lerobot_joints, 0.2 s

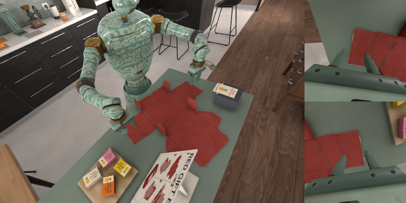R joints 88 34 -57 61 117 -129 -120, 645 -306 54, -1 8 -100, 12 -99 -8, 56. L joints 86 36 -64 88 122 -126 -81, 581 203 55, 1 -8 -100, 12 -99 8, 56. Torso joints 210. Base. Camera 1055 -320 674, -60 26 -76, 52 85 -12
{"right_j1.pos": 87.7, "right_j2.pos": 34.1, "right_j3.pos": -56.5, "right_j4.pos": 61.4, "right_j5.pos": 116.8, "right_j6.pos": -128.6, "right_j7.pos": -119.7, "right_grip.pos": 51, "left_j1.pos": 86.4, "left_j2.pos": 36.1, "left_j3.pos": -63.7, "left_j4.pos": 88.1, "left_j5.pos": 122.0, "left_j6.pos": -126.0, "left_j7.pos": -81.3, "left_grip.pos": 51, "t1.pos": 210.5, "forward.pos": 0.0, "left.pos": 0.0, "turn_left.pos": 0.0}

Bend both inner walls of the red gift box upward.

{"right_j1.pos": 83.6, "right_j2.pos": 34.5, "right_j3.pos": -55.5, "right_j4.pos": 62.7, "right_j5.pos": 112.7, "right_j6.pos": -124.5, "right_j7.pos": -122.3, "right_grip.pos": 51, "left_j1.pos": 82.2, "left_j2.pos": 34.8, "left_j3.pos": -63.2, "left_j4.pos": 88.0, "left_j5.pos": 116.5, "left_j6.pos": -122.8, "left_j7.pos": -83.2, "left_grip.pos": 51, "t1.pos": 210.4, "forward.pos": 0.0, "left.pos": 0.0, "turn_left.pos": 0.0}
